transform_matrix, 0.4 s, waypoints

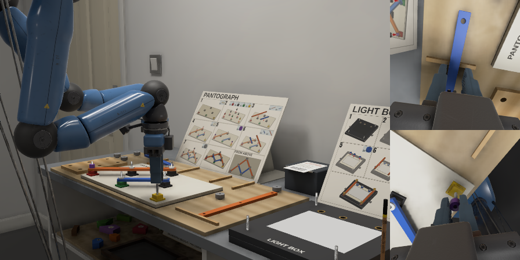R 304 -241 916, 0 0 -100, -72 -70 0, 17. L 590 159 887, 0 0 -100, -100 -1 0, 28. Base. Camera -429 -1256 1248, 64 75 -16, 76 -65 -1
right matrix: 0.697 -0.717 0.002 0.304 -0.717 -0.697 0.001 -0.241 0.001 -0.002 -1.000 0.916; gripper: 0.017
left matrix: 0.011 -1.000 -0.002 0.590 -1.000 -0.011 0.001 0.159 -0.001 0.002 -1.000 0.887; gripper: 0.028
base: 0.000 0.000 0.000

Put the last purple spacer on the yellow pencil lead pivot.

right matrix: 0.697 -0.717 0.003 0.304 -0.717 -0.697 0.001 -0.242 0.001 -0.002 -1.000 0.907; gripper: 0.000
left matrix: 0.011 -1.000 -0.002 0.590 -1.000 -0.011 0.001 0.158 -0.001 0.002 -1.000 0.887
